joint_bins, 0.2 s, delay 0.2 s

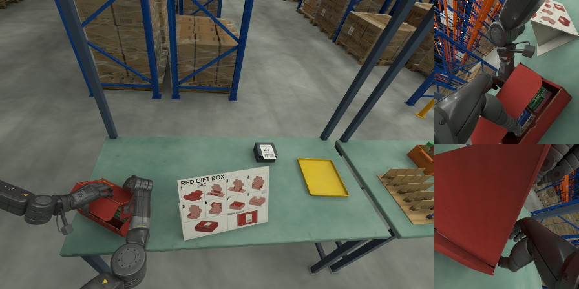R joints 79 24 -87 52 108 -47 -73, 657 -120 70, 34 -5 -94, 13 99 0, 50, tips 15 15 124, 21 80 126, 4 79 125, -12 80 122, -27 81 110. L joints 99 15 -105 104 41 -66 76, 509 -56 175, 29 5 -96, -86 45 -23, 96, tips 15 12 123, 20 -99 126, 4 -105 125, -12 -106 122, -28 -103 102. Torso joints 313. Base. Camera 196 -574 1014, 69 13 -71, 28 -96 9

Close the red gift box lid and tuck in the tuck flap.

127 128 128 128 128 129 127 132 128 128 128 129 128 127 128 128 128 128 128 128 128 128 128 115 130 122 128 90 127 146 231 128 125 129 128 133 128 128 130 129 128 133 128 129 131 129 130 128 128 128
